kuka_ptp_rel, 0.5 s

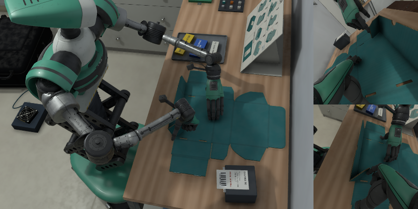R joints 81 38 -82 88 91 -79 -22, 477 -117 68, -27 -33 -90, 25 88 -40, 57, tips 15 -2 124, 15 97 125, 6 44 74, -10 40 67, -21 39 59. L joints 50 25 -41 70 75 -71 -55, 564 96 -3, 0 -3 -100, -24 97 -3, 96, tips 15 37 105, 21 -129 107, 5 -130 108, -13 -131 104, -31 -125 83. Torso joints 249. Base. Camera 744 -859 1290, -26 56 -79, 95 29 -11

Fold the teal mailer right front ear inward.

R: PTP_REL {A1 0.05, A2 0.40, A3 -1.16, A4 6.69, A5 -1.83, A6 -0.52, A7 7.01}
R: GRIP(57.8)
L: PTP_REL {A1 0.03, A2 -0.04, A3 0.02, A4 -0.17, A5 0.05, A6 0.00, A7 -0.12}
L: SET_middle({middle_x -0.8, middle_y -0.7, middle_z -0.9})
